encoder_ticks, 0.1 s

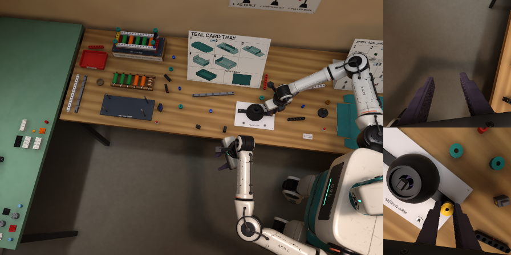R joints 82 71 -116 102 -101 58 -100, 383 -402 44, 0 0 -100, -71 -70 0, 23. L joints 79 -1 -78 72 56 -103 -75, 543 -4 225, 27 21 -94, 62 -78 0, 50. Torso joints 385. Base. Camera 512 253 1524, 15 -27 -95, -92 -38 -4
2977,2858,734,3212,896,2712,913,23,2944,2038,1160,2862,2685,873,1195,50,385,0,0,2048

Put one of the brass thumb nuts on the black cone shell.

2967,2853,732,3203,893,2702,913,14,2944,2038,1160,2862,2686,873,1195,50,385,0,0,2048
